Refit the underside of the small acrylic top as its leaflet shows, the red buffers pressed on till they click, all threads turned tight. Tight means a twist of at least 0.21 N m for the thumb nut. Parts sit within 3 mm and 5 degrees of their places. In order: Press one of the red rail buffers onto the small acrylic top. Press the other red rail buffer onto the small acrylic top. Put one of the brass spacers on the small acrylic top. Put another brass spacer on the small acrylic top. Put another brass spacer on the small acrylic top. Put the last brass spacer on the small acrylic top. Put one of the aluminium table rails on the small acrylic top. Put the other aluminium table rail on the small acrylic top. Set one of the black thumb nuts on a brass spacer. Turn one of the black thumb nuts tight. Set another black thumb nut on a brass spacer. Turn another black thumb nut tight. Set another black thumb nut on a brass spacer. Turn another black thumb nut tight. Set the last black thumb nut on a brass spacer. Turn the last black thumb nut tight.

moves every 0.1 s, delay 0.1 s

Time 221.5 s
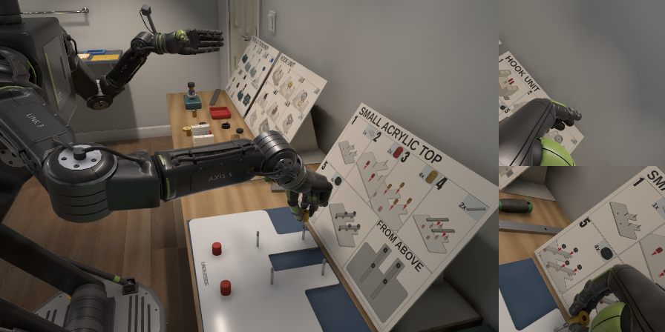C528 R528614413505600504572493569008t515535624i524555625m507560626r490543555l478542551e442562360 L465542536564493423424505436096t515512623i521394624m504394625r487393622l472396602e362598576

R497506502
R498506501499500499500
R500506501
R502505501
R501504500t500511497
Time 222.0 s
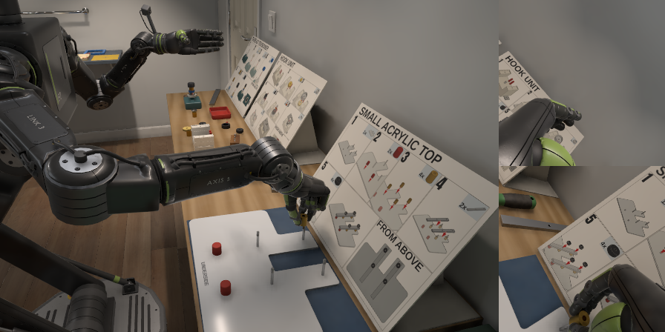C528 R528618414507600503572493570008t515535624i524555625m507560626r490543555l478542551e442564361 L465542536564493423424505436096t515512623i521394624m504394625r487393622l472396602e362598576

R499504500
R498501500
hold
hold
R499505500
